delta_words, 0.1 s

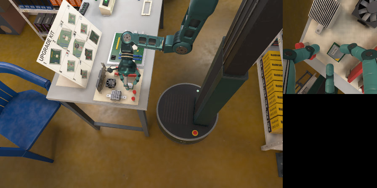R -148 921 483, -5 93 -37, 14 37 92, 49, tips 0 -33 153, 28 16 152, -29 16 152. Base. Camera 968, -8 91 41, 100 9 0

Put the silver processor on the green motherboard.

R down 5 away 1 open 1t500500500i500500500m500500500 B500500500
